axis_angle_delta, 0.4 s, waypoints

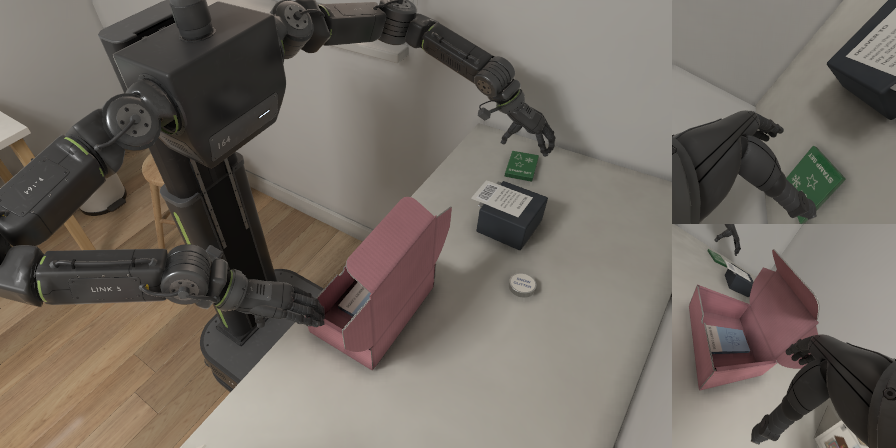R 428 -239 962, 16 13 -98, 75 63 21, 81, tips 13 -15 101, 18 93 102, 3 94 103, -11 94 100, -24 93 83. L 544 499 893, -1 14 -99, -99 -10 -1, 81, tips 13 14 101, 17 -90 104, 3 -93 104, -11 -94 100, -23 -91 84. Base. Camera 837 -531 1665, -48 52 -71, 79 61 -9

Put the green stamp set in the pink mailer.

right position: 0.0 0.0 0.0; thumb: 0.0 0.0 0.0; index: 0.0 0.0 0.0; middle: 0.0 0.0 0.0; ring: 0.0 0.0 0.0; little: 0.1 0.0 0.0
left position: -1.0 3.2 -4.1; rotation: -0.63 -0.08 0.78 9.2; thumb: 0.0 0.0 0.0; index: 0.0 -0.3 -0.2; middle: 0.0 0.0 -0.1; ring: 0.0 0.0 0.0; little: 0.0 -0.1 0.0
base: 0.0 0.0 0.0
